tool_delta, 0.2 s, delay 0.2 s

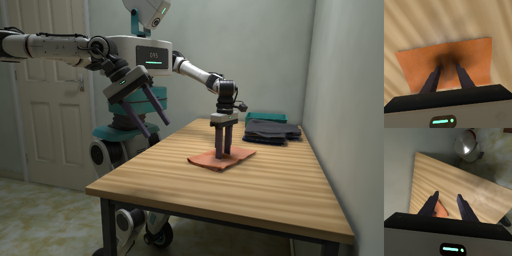R -100 160 712, 55 83 -5, -83 56 7, 59. L 129 322 965, 0 100 -1, -64 0 -77, 50. Base. Camera 1120, 0 22 98, 100 -2 0

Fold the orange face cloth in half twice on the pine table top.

R500500500 L499499504501500500493 B500500500
